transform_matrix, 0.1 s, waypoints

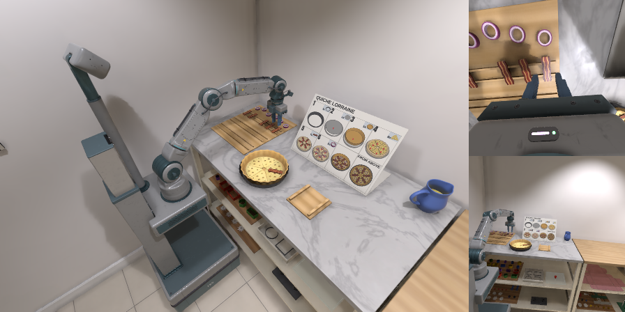R 695 -78 73, 0 0 -100, -4 -100 0, 34. Base. Camera -109 -882 820, 40 64 -65, 80 -60 -10
matrix: 0.999 -0.038 -0.002 0.695 -0.038 -0.999 0.004 -0.078 -0.003 -0.003 -1.000 0.073; gripper: 0.034
base: 0.000 0.000 0.000

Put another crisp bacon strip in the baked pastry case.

matrix: 0.999 -0.048 -0.002 0.695 -0.048 -0.999 0.002 -0.078 -0.002 -0.002 -1.000 0.053
